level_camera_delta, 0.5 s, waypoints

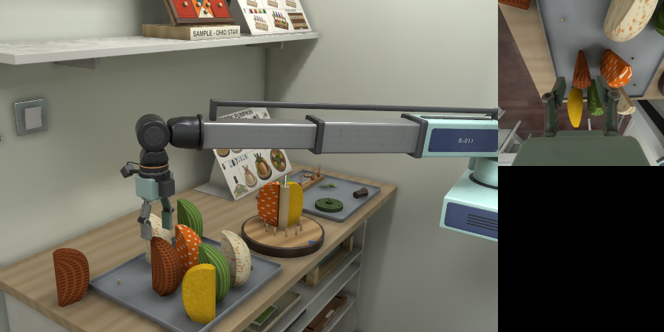R -200 494 1009, 1 100 0, 57 0 82, 54. Base. Camera 661, 1 32 95, 100 -2 0

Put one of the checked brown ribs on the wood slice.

R500533501501500501500 B500500500
